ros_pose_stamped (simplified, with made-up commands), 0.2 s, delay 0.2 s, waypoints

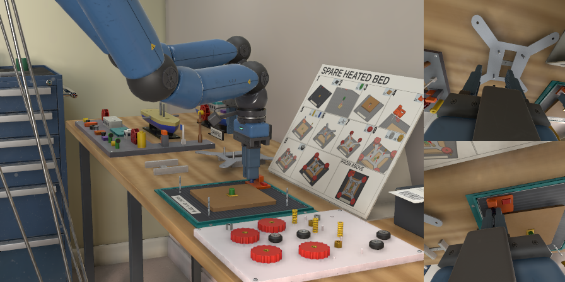R 540 33 24, 0 0 -100, 0 -100 0, 9. L 628 307 68, 0 0 -100, -2 -100 0, 54. Base. Camera -97 -1289 405, 37 91 -20, 93 -38 0
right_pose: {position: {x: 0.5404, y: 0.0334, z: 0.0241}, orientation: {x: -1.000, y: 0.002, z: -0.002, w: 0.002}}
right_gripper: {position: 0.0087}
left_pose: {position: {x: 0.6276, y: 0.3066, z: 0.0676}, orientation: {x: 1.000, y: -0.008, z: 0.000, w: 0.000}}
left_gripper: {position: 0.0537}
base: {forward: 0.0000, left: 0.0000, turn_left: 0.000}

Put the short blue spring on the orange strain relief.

right_pose: {position: {x: 0.5402, y: 0.0333, z: 0.0246}, orientation: {x: -1.000, y: 0.002, z: 0.001, w: -0.001}}
right_gripper: {position: 0.0227}
left_pose: {position: {x: 0.6278, y: 0.3067, z: 0.0678}, orientation: {x: 1.000, y: -0.005, z: 0.001, w: -0.001}}
